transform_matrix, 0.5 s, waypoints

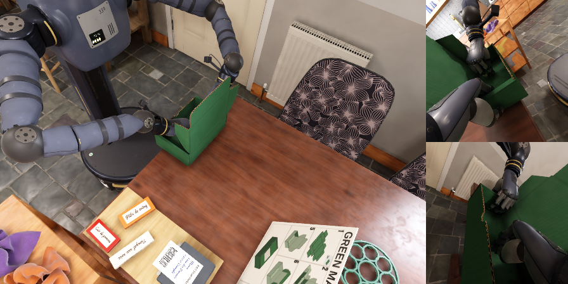R 492 -18 766, 16 14 -98, 48 86 20, 0, tips 13 49 121, 21 44 123, 5 52 125, -12 50 121, -27 53 110. L 495 130 776, 0 -7 -100, -4 100 -7, 4, tips 16 -39 122, 21 -57 124, 4 -59 123, -12 -61 121, -28 -61 109. Base. Camera 865 -444 1612, -28 47 -84, 81 59 6
right matrix: -0.864 0.476 0.163 0.492 0.498 0.857 0.135 -0.018 -0.075 0.198 -0.977 0.766; gripper: 0.000; thumb: 0.013 0.049 0.121; index: 0.021 0.044 0.123; middle: 0.005 0.052 0.125; ring: -0.012 0.050 0.121; little: -0.027 0.053 0.110
left matrix: -0.999 -0.036 0.004 0.495 -0.036 0.997 -0.065 0.130 -0.002 -0.065 -0.998 0.776; gripper: 0.004; thumb: 0.016 -0.039 0.122; index: 0.021 -0.057 0.124; middle: 0.004 -0.059 0.123; ring: -0.012 -0.061 0.121; little: -0.028 -0.061 0.109
base: 0.000 0.000 0.000

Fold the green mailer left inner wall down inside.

right matrix: -0.857 0.495 0.144 0.492 0.511 0.851 0.118 -0.025 -0.064 0.175 -0.983 0.741; thumb: 0.019 0.073 0.108; index: 0.019 0.033 0.117; middle: 0.004 0.042 0.121
left matrix: -0.999 -0.036 0.000 0.498 -0.036 0.997 -0.068 0.128 0.003 -0.067 -0.998 0.760; gripper: 0.000; thumb: 0.018 -0.058 0.113; index: 0.020 -0.047 0.120; middle: 0.004 -0.056 0.122; ring: -0.012 -0.059 0.121; little: -0.028 -0.060 0.108
base: 0.001 0.000 0.000
